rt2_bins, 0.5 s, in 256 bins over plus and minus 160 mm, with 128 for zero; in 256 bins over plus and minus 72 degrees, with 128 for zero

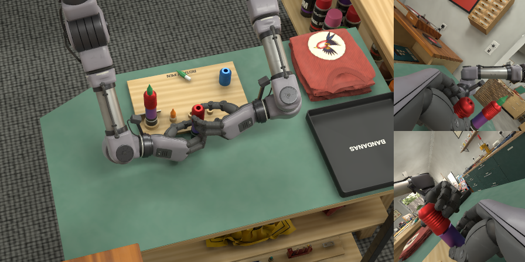R 245 50 859, -59 77 -23, 79 61 1, 23, tips 15 28 124, 22 66 125, 5 65 125, -12 43 55, -28 40 51. L 247 62 926, -63 -74 -25, -76 64 0, 31, tips 15 -26 124, 23 -73 125, 5 -71 125, -11 -40 62, -27 -38 56. Base. Camera 1181 -223 2321, -53 16 -83, 25 97 3

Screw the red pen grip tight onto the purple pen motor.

0 128 128 128 128 128 128 235 128 128 128 128 128 128 128 128 128 128 128 128 128 128 128 123 131 124 127 128 227 166 127 128 128 128 129 128 128 129 128 128 128 132 128 128 130 128 128 128
